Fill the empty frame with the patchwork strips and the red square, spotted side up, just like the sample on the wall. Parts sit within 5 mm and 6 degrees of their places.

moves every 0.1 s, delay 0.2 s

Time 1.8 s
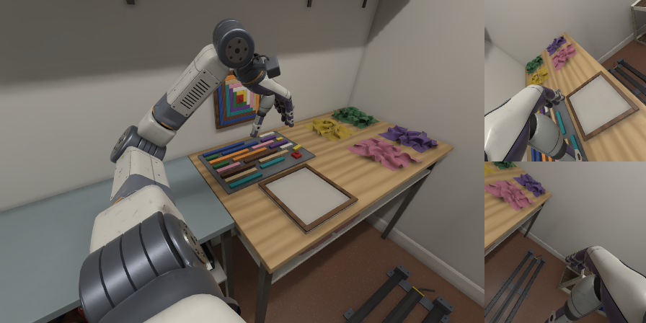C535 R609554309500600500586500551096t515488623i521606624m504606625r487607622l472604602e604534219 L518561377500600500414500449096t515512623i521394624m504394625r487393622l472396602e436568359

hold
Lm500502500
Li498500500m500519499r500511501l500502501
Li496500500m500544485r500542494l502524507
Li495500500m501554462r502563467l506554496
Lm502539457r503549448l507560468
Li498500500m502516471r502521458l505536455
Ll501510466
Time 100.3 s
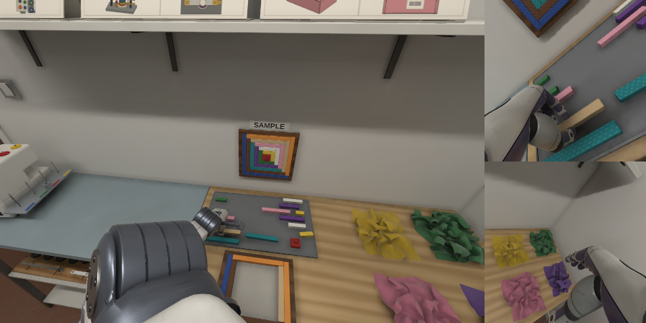C535 R609554309500600500586500551096t515488623i521606624m504606625r487607622l472604602e604534219 L478679385501600505486505401004t515467624i516439624m507456571r490460563l479460557e428630290

L502482498m500500497r500500497l500500498
L507481492m500500497l500500498
L513484484500500501500m500500497r500499497l500499498
L518489476
L524493470m500500497r500499498l500499498
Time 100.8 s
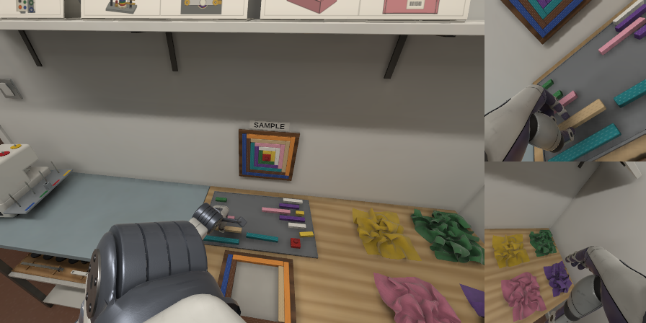C535 R609554309500600500586500551096t515488623i521606624m504606625r487607622l472604602e604534219 L480672383501600505486505401004t515467624i516439624m507456567r490460559l478460554e427629290

L528496465499500501500e509505483
L529498463e501500490
L529499462500501501500m500499499r500499499l500500499e495497496
L529501461500501501500e497499496
L530502461e501501498
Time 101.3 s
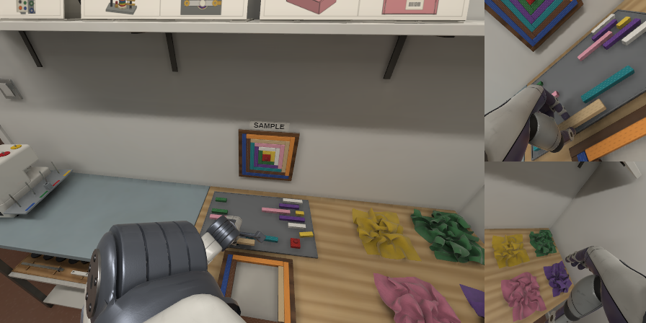C535 R609554309500600500586500551096t515488623i521606624m504606625r487607622l472604602e604534219 L493669366499600505486504401004t515467624i516439624m507456563r490459557l478458552e430631282

L528503463e504502498
L525503468500500501500e507503498
L521505474e505502503
L515508481e502501505
L508508489
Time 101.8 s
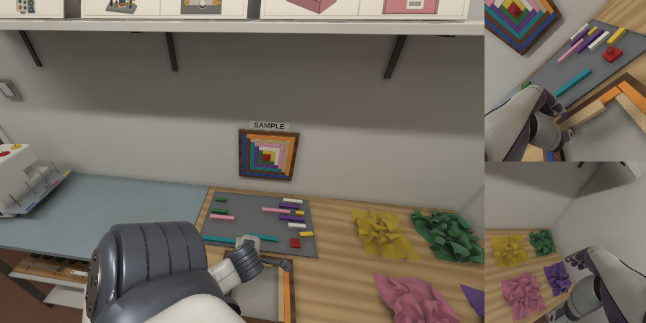C535 R609554309500600500586500551096t515488623i521606624m504606625r487607622l472604602e604534219 L507670347497600505485505401005t515467624i516439624m507455563r490458556l478459551e431632280

hold
L501501499499500500500
hold
hold
L500501500
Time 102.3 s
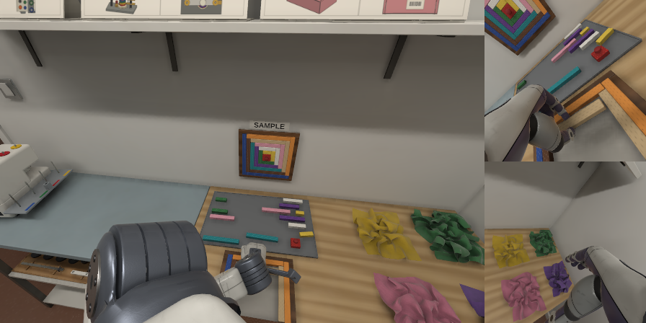C535 R609554309500600500586500551096t515488623i521606624m504606625r487607622l472604602e604534219 L510673343497600505485504401005t515467624i516439624m507455563r490458556l478459551e432632281

L500503500
L500505500
L500506499
L501504499
L501503500
L500503501500500499500
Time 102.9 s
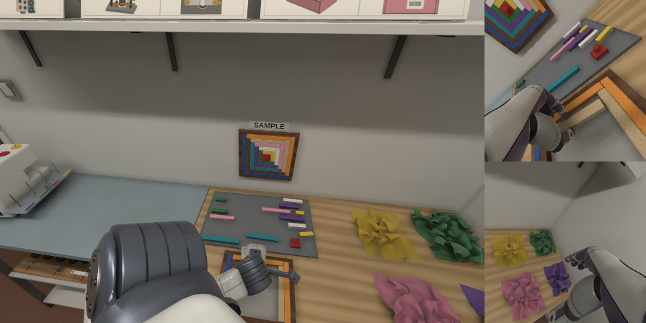C535 R609554309500600500586500551096t515488623i521606624m504606625r487607622l472604602e604534219 L510674343497600505485504401005t515467624i516439624m507455563r490458556l478459551e432632281

L499505500500500498500
L499506500500500498500
L500506500500500498500
L500506500500500498500
hold
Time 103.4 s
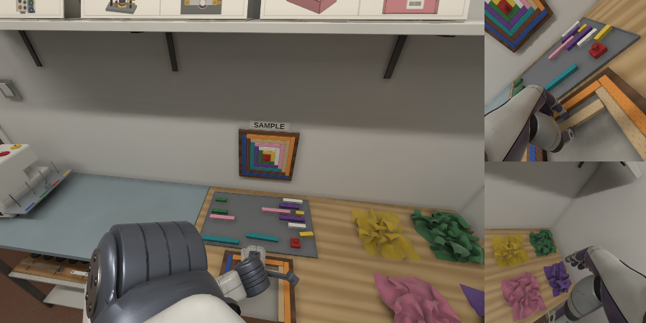C535 R609554309500600500586500551096t515488623i521606624m504606625r487607622l472604602e604534219 L510677343499600504485504401005t515467624i516439624m507455563r490458556l478459551e431632280

hold
Li501510497r500499499
Lt501495499i501505499
Lt500501500i500499500r500501500
Lt500502500i500498500r500501501
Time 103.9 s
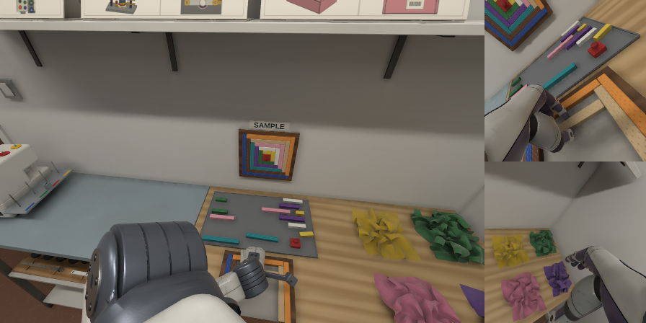C535 R609554309500600500586500551096t515488623i521606624m504606625r487607622l472604602e604534219 L510678343501600504485504401005t515467624i516439624m507455563r490457556l478459551e431632279

Lt500503500i500498500
hold
Lt500501500i500499500
L499499499504500499500t500502500m500501505r500501502l501501504e495497502
L499498498510500499500t500503500i499498500m500501506r500501506l500501503e489493502
L499498498515500498500m499500506l501502506e488492496
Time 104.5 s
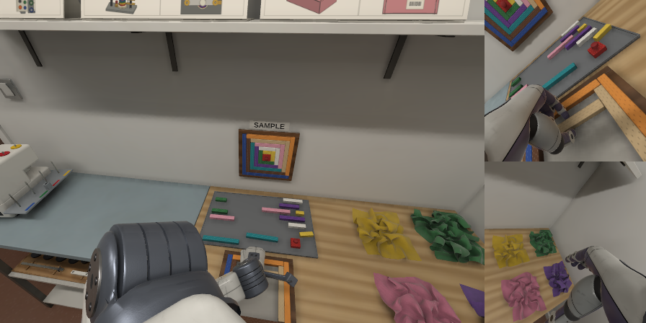C535 R609554309500600500586500551096t515488623i521606624m504606625r487607622l472604602e604534219 L510678343501600504485505401010t515470624i516436625m507455563r490458556l478459551e431632279

L500498497517500497500m499500503l500500503
L500498497517500498500m500500502r500500502l500500503e494496487
L500498497516500498500m500500502r500500502l500500502
L501498503513501498500m500500502e497498497
L502500510m500500502r500500502
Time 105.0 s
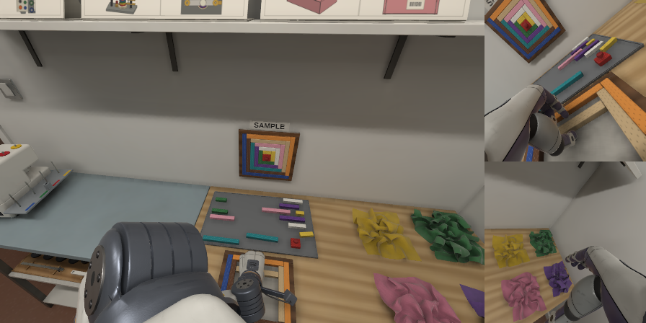C535 R609554309500600500586500551096t515488623i521606624m504606625r487607622l472604602e604534219 L510677343504596528486528405013t515473624i515433625m506456569r490459563l478460557e426629276

L502500515m500500502l501500501
L502500515m500500502
L501500509m500500502r500501501
L500499504m500500502
hold
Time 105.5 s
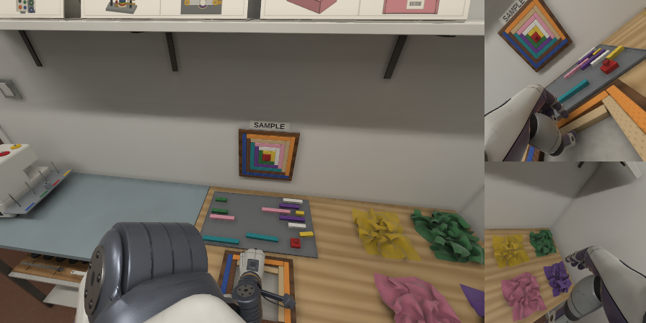C535 R609554309500600500586500551096t515488623i521606624m504606625r487607622l472604602e604534219 L511676348506592539486539409013t515473624i515433625m506457572r490459565l479460559e426629278

L500500500t500500501
hold
hold
L500500498t500499500
L499500494
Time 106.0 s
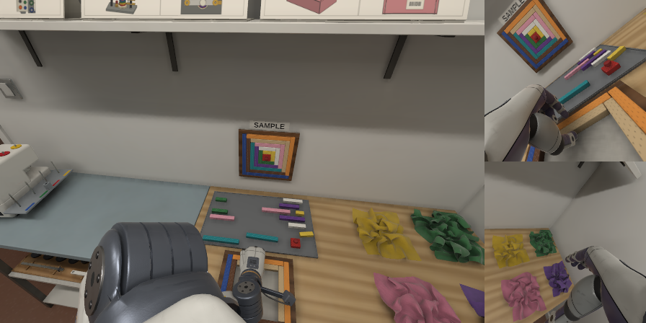C535 R609554309500600500586500551096t515488623i521606624m504606625r487607622l472604602e604534219 L511676349506592539486539409014t515474625i515433625m507457574r490460566l479460559e427629278

L499498493
L499495495
L500489498
L500484500
L497484504499500500500e495497506
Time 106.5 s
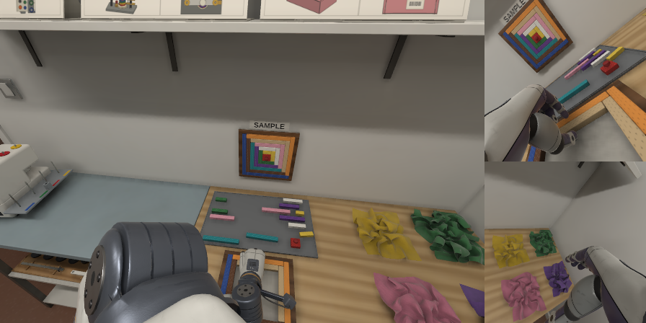C535 R609554309500600500586500551096t515488623i521606624m504606625r487607622l472604602e604534219 L511675347506592539486539409013t515473625i515433625m507457574r490460566l479460559e426629277

L491490508497500501500e492495511
L483496516494499501500e487491517
L475498522492499501500e482487522
L469498528490500501500
L465498531490500501500
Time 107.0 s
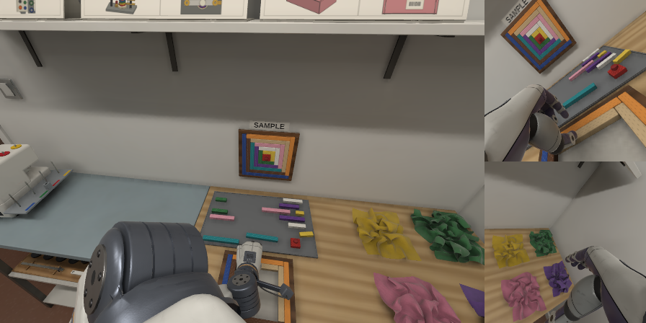C535 R609554309500600500586500551096t515488623i521606624m504606625r487607622l472604602e604534219 L507670350505594535486535407013t515473625i515433625m507457574r490460566l479460559e422626281

L463499534491500502500
L461501534491499502500e476471530
L464503532491499501500e479470530
L468506529490499501500
L474509523491500502500
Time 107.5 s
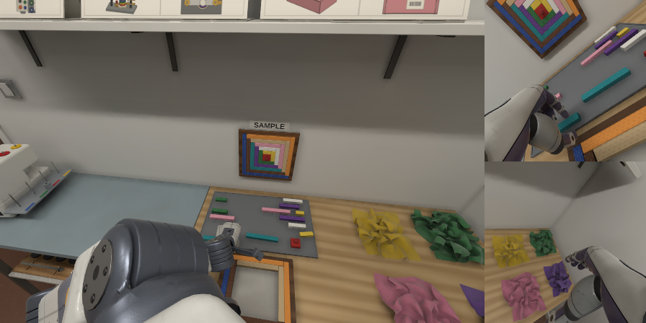C535 R609554309500600500586500551096t515488623i521606624m504606625r487607622l472604602e604534219 L489669365503598519486519403013t515473625i515433625m507457574r490460566l479460559e410614295

L482512516493500501500
L489511510496500501500
hold
hold
hold
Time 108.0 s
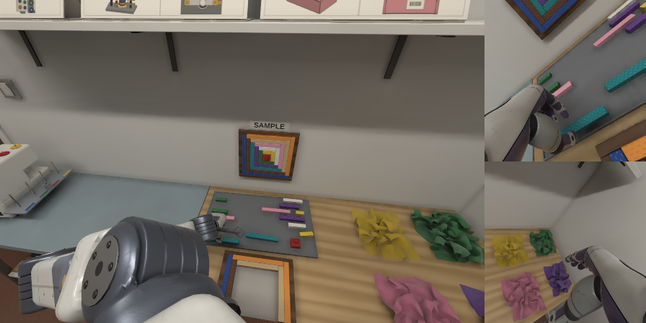C535 R609554309500600500586500551096t515488623i521606624m504606625r487607622l472604602e604534219 L477674376501600505486505401013t515473625i515433625m507457574r490460566l479460559e405605305

L500501499
L500503499
L500505498
L500506498
L500506499
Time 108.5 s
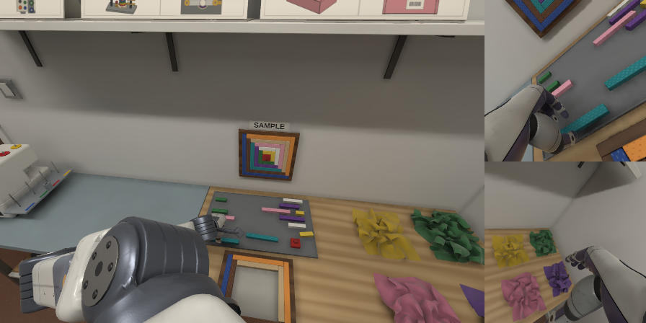C535 R609554309500600500586500551096t515488623i521606624m504606625r487607622l472604602e604534219 L477675375500600505486505401013t515473625i515433625m507457574r490460566l479460559e405605305

L500506500500500499500
L500506500
L500506500
L500504500
hold
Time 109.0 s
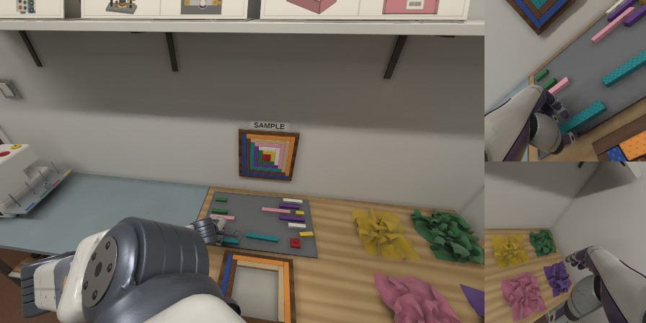C535 R609554309500600500586500551096t515488623i521606624m504606625r487607622l472604602e604534219 L477678375501600505486505401013t515473625i515433625m507457574r490460566l479460559e406607304

hold
Lt500494500i500503501
hold
Lt500499499i500505500
Lt500495499
L500498501t501491498i501506498m500500498r500499498l500500499
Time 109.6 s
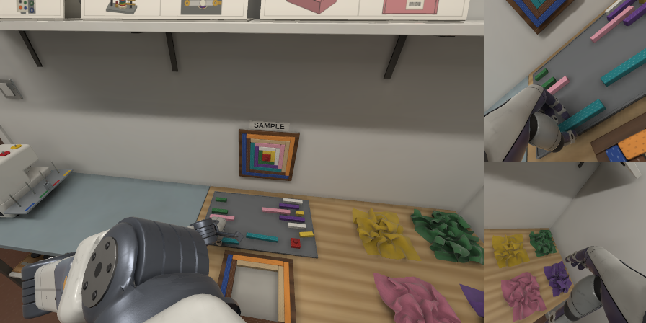C535 R609554309500600500586500551096t515488623i521606624m504606625r487607622l472604602e604534219 L477679375501600505486505401009t515471625i515436626m507457574r490460566l479460559e406607304

L500491501t501486496i502509496m500500497r500500497l500500497
L501484500500502500500t501487496i502510496m500500497r500500497
L502481496500506500500t501488496i502512496m500500497r500500497l501500498
L504482492500511500500t501489497m500500497r500500497l501499498e488477509
L505487488499515500500m500500497r500500497l500499498
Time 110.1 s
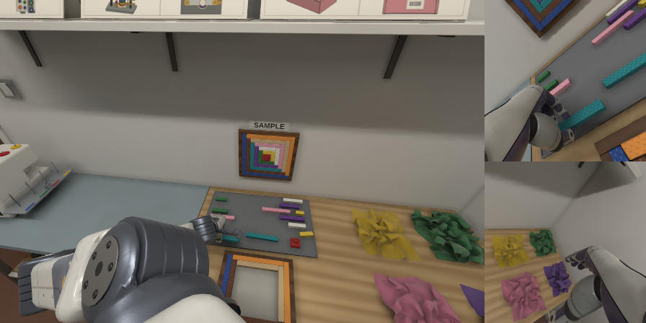C535 R609554309500600500586500551096t515488623i521606624m504606625r487607622l472604602e604534219 L477675375501600505484505401004t515467624i516439625m507457571r490460563l479460557e405606304

L507492485499518500500m500500497r500500497l500500498
L508496481499519500500i501511497m500500497r500500497l500500498e491486497
L509497479499520499500e494494490
L509498478500520499500m500500497r499499498l500499498e495497488
L510499479500520499500e496495493
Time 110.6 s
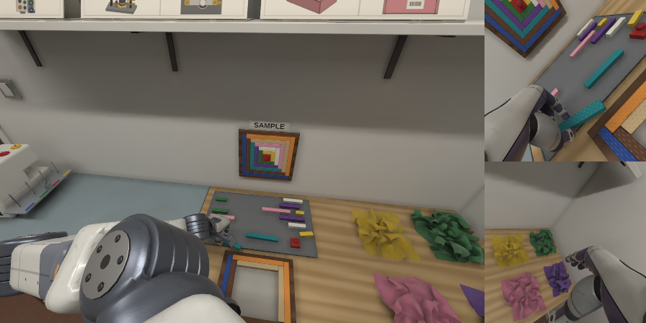C535 R609554309500600500586500551096t515488623i521606624m504606625r487607622l472604602e604534219 L480670367502600503456504410004t515467624i516439625m507456566r491460559l479460553e400595307

L510500479499519500500e496494497
L510500479499519500500m500499498r500499499l500499499e497493500
L510500479499520499500e497492503
L509500479499519499500e497490506
L509500479499519500500r500498499e498490509
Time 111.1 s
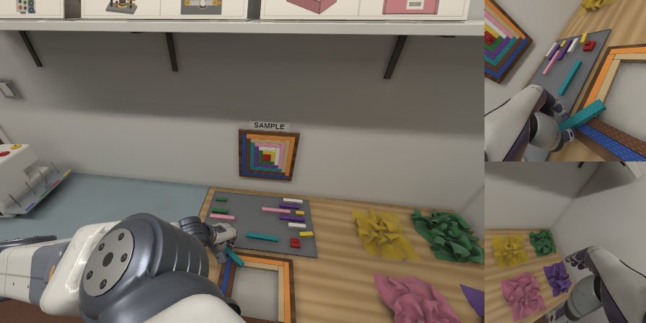C535 R609554309500600500586500551096t515488623i521606624m504606625r487607622l472604602e604534219 L486669356503600502428503431005t515467624i516439625m507456563r490459557l478458551e397593304

L510500479500520500500e499490511
L509500480500520499500e500490513
L509501479499519499500e501491514
L510501479499519500500e502492516
L510501479499519500500e504494517
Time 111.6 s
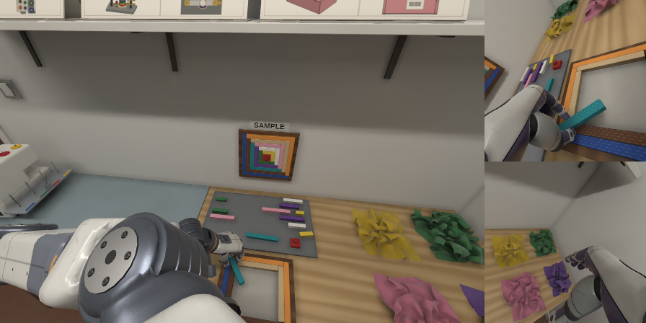C535 R609554309500600500586500551096t515488623i521606624m504606625r487607622l472604602e604534219 L490669345504600500408504460005t515467624i516439625m507455562r490457556l478458551e397588308

L510501479499520499500e505496516
L509502480499520499500e505499514
L508503482499520500500e507503513
L507504484499518500500e507506510
L506506489500516500500e507509507
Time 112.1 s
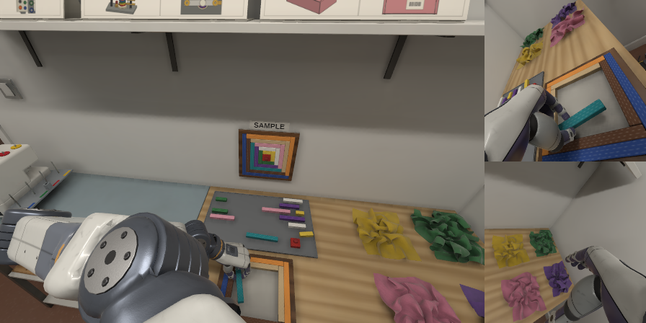C535 R609554309500600500586500551096t515488623i521606624m504606625r487607622l472604602e604534219 L495670334504600497400504494005t515467624i516439625m507455562r490457556l478458551e399586315

L504508493500512500500e506510503
Le504507501
L500501498499502499500
hold
L500500500500500500500
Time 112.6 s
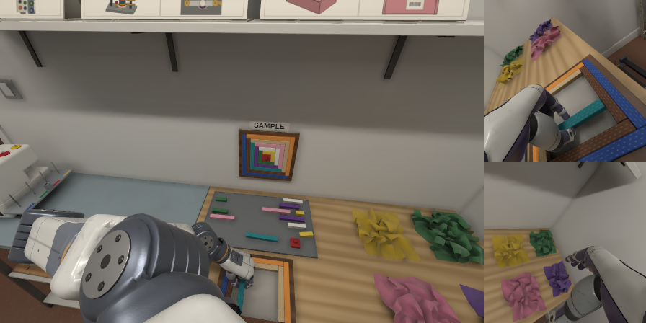C535 R609554309500600500586500551096t515488623i521606624m504606625r487607622l472604602e604534219 L497673330503600496401504515005t515467624i516439625m507455562r490457556l478458551e402590318

hold
hold
hold
L500501501
L500503501500499500500
L500504501
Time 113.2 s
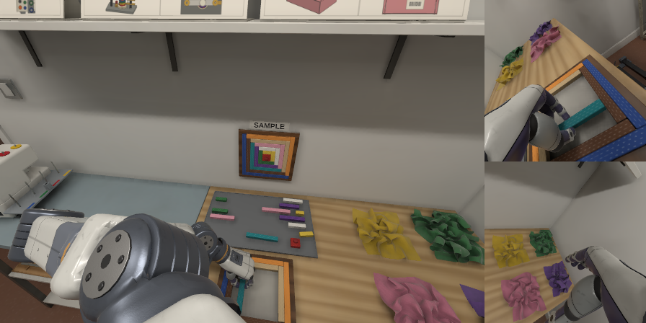C535 R609554309500600500586500551096t515488623i521606624m504606625r487607622l472604602e604534219 L497673330504600496401504515005t515467624i516439625m507455562r490457556l478458551e402590318

L500505500
L500505500
L501503501
L501503501
L500504500501500500500
